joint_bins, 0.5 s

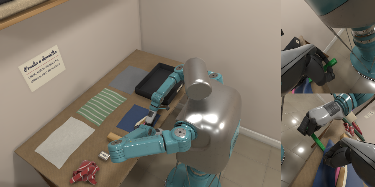R joints 80 28 -98 110 67 -43 0, 384 19 815, 0 0 -100, 8 100 0, 0, tips 15 44 124, 21 52 125, 4 50 125. L joints 93 42 -122 128 74 -29 -20, 283 80 798, 0 0 -100, 24 97 0, 4, tips 17 -32 107, 18 -59 108, 7 -45 62. Torso joints 267. Base. Camera -122 808 2006, 43 -60 -68, -84 -55 -6

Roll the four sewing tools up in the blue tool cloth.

128 128 128 128 128 128 128 0 128 128 128 128 128 128 128 128 128 126 133 125 140 107 126 145 0 128 128 128 128 128 128 128 128 128 128 128 128 128
